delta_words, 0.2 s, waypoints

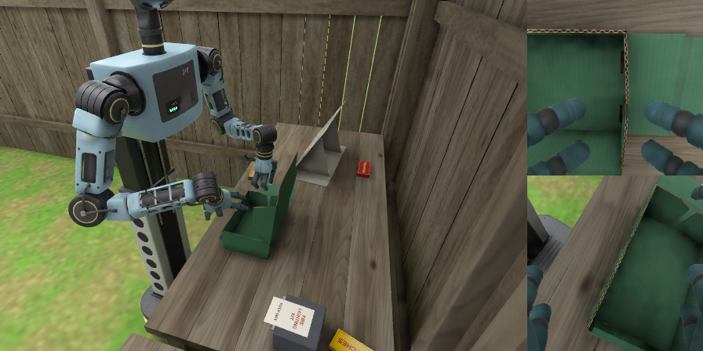R -134 655 781, 12 81 58, 97 -22 12, 112, tips 19 -66 131, 19 67 131, -19 66 131, -19 -66 131. L -3 693 953, -2 100 -6, 33 6 94, 39, tips 19 27 112, 19 -28 113, -19 -27 112, -19 28 114. Base. Camera 808, 0 56 83, 100 1 0

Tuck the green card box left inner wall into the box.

R right 27 down 12 away 10 tipnear 16 ccw 26 tipright 5 close 1i500501500m500500500r500500500 L right 34 down 15 away 91 tipnear 13 tipleft 5 close 16t500491498i500508496m500508497r500494495 B500500500
